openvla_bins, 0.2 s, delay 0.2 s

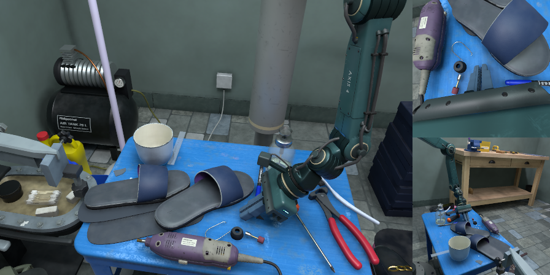R 92 174 752, -67 56 49, 3 -63 77, 5. Camera 624, 0 -78 -63

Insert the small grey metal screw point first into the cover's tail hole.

126 112 114 95 151 129 15
